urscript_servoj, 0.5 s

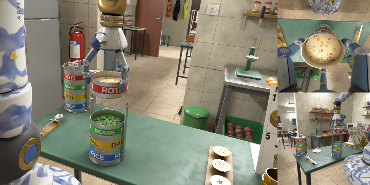R joints -8 0 -6 110 0 70 -62, 412 12 268, 0 0 -100, 44 90 0, 104, tips 0 -63 148, 52 28 147, -51 28 147. Torso joints 496. Base. Camera -127 -288 474, 87 33 -37, 39 -92 9
servoj([-0.1344, -0.0070, -0.1019, 1.9172, 0.0019, 1.2293, -1.0872])
rq_move(68)
set_thumb([0.000, -0.063, 0.148])
set_index([0.052, 0.028, 0.147])
set_middle([-0.051, 0.028, 0.147])
set_torso([0.496])
set_base([0.000, 0.000, 0.0000])

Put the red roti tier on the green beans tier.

servoj([-0.1319, 0.0298, -0.1011, 2.0188, 0.0061, 1.0916, -1.0909])
rq_move(95)
set_thumb([0.000, -0.053, 0.148])
set_index([0.034, 0.020, 0.146])
set_middle([-0.033, 0.019, 0.146])
set_base([0.000, 0.000, 0.0001])
